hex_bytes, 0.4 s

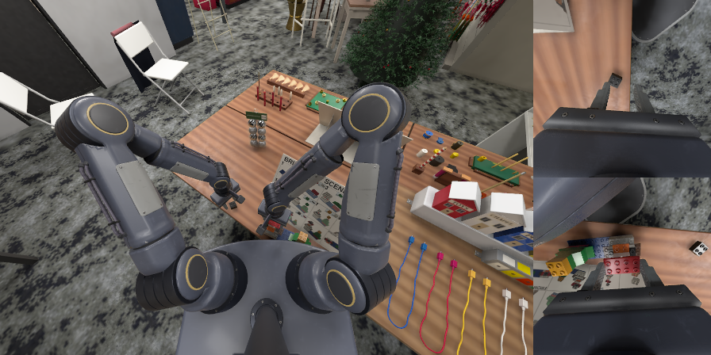R 28 696 226, 0 100 0, -90 0 44, 63. L -160 722 318, 0 100 0, -67 0 -74, 43. Base. Head 0 58. Camera 834, 0 85 53, 100 0 0

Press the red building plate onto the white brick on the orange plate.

7FB7F68548008008008488008008008008008009D0800800800800800
